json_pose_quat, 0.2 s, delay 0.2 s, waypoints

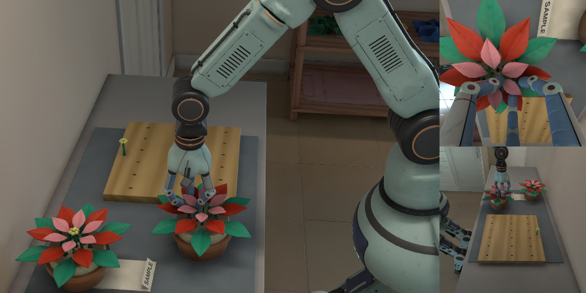R 438 48 128, 2 0 -100, 88 -47 2, 29, tips 0 -25 148, 18 10 146, -19 11 147. Base. Camera 318 1021 976, 5 -81 -59, -100 -7 2
{"arm": {"position": [0.438, 0.048, 0.128], "rotation": [0.006, 0.856, 0.516, 0.006], "gripper": 0.029, "thumb": [0.000, -0.025, 0.148], "index": [0.018, 0.010, 0.146], "middle": [-0.019, 0.011, 0.147]}, "base": [0.000, 0.000, 0.000]}

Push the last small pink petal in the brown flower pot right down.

{"arm": {"position": [0.440, 0.046, 0.134], "rotation": [0.008, 0.857, 0.516, 0.007], "gripper": 0.042, "thumb": [0.000, -0.031, 0.148], "index": [0.024, 0.014, 0.147], "middle": [-0.023, 0.013, 0.146]}, "base": [-0.001, 0.000, 0.000]}
